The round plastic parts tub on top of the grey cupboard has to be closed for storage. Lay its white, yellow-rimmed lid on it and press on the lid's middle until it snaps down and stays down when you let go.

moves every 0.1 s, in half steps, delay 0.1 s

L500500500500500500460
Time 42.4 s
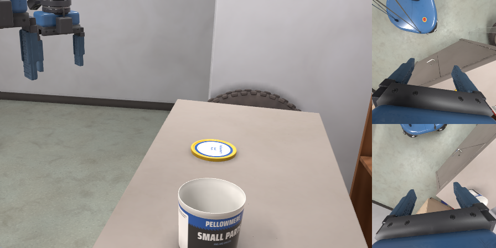C522 R433555413500600500574500567094e362519441 L427576515500600500574500567094e359540549

L503500501500494500460
L505500502499484498460
L521498500500472496460
L542498502502462495468
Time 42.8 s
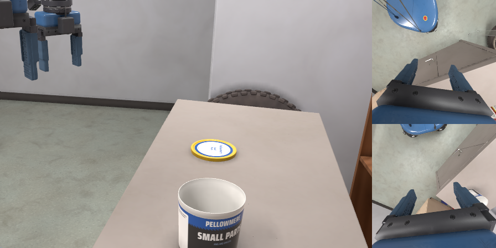C522 R433555413500600500574500567094e362519441 L431576515502600500562499578057e360540548

L570498504501456493500
L596496505501452493500
L611496504499454494500
L616494506499458494500
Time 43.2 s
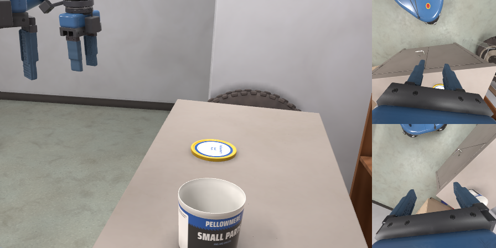C522 R433555413500600500574500567094e362519441 L452575516506600501532497595047e374544540

L616494506501462493500
L616494506502464495500
R498498501 L615494507502466495500
L615494507501466493500
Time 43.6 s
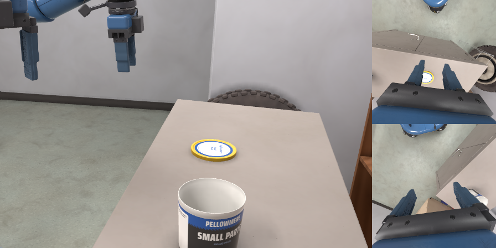C522 R433555413500600500574500567094e362519441 L475574517509600504508495600047e397543533

L616496506501466493500
L616496506499466494500
L614494505499466494500
L614494505501466493500
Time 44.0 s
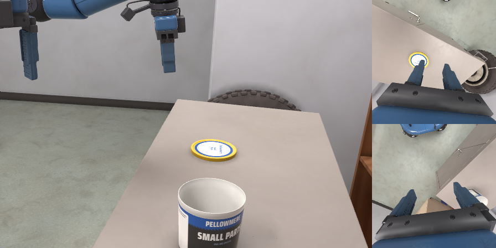C522 R433555413500600500574500567094e362519441 L500573519511599506481496598047e418537530

L614494505501464493500
L615494507501460493500
L610496507501456493500
L602496504500452491500
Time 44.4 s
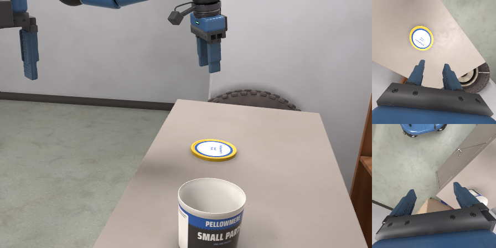C522 R433555413500600500574500567094e362519441 L525573520512599511452496588047e440524527

L581496502500454491500
L551496502501462493500
L525498500499472494500
L511498499500480496500
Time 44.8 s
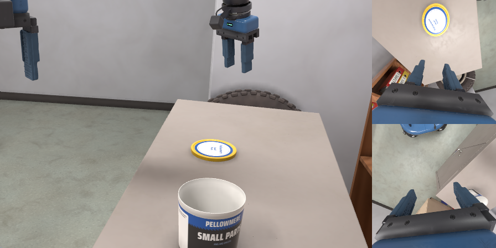C522 R433555413500600500574500567094e362519441 L538572521513598515428499570047e451513525

L502498499501488497500
hold
hold
hold
